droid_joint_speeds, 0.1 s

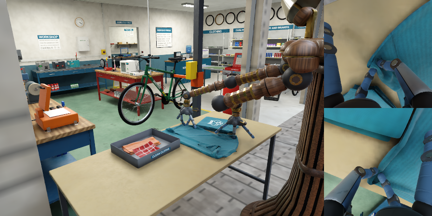R joints 24 71 -99 27 91 -68 -51, 881 -377 19, 2 3 -100, 58 82 4, 5, tips 0 -13 179, 146 0 158, 0 12 179, -146 0 157. L joints -10 65 -102 88 65 -82 17, 416 -253 20, 0 6 -100, -7 100 6, 9, tips 0 11 178, 146 0 158, 0 -17 179, -146 0 157. Torso joints 423. Base. Camera 222 1490 789, 42 -86 -29, -90 -43 -3

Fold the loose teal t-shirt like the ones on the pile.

[-0.05, 0.00, 0.02, -0.07, 0.01, 0.00, -0.03, 1.00, 0.000, 0.018, 0.002, 0.000, 0.000, 0.000, 0.003, -0.012, 0.006, 0.000, 0.000, 0.000, 0.02, 0.00, -0.01, 0.03, -0.01, -0.01, 0.01, 1.00, 0.000, -0.017, -0.005, 0.000, 0.000, 0.000, 0.000, 0.016, -0.002, 0.000, 0.000, 0.000, 0.000, 0.000, 0.000, 0.00]
